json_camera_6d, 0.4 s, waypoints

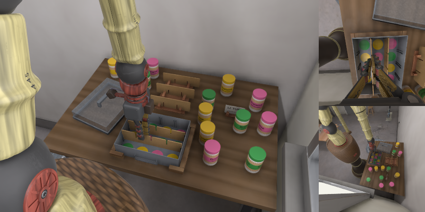R -58 94 880, 4 69 73, 30 -70 65, 2. Base. Camera 766, -4 -69 -72
{"arm": {"position": [-0.058, 0.094, 0.880], "rotation": [-0.953, -0.190, 0.235, 0.299, -0.701, 0.647], "gripper": 0.002}, "base": [0.000, 0.000, 0.000]}

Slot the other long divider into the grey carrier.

{"arm": {"position": [-0.058, 0.103, 0.888], "rotation": [-0.953, -0.188, 0.237, 0.299, -0.706, 0.642], "gripper": 0.018}, "base": [0.000, 0.000, 0.000]}
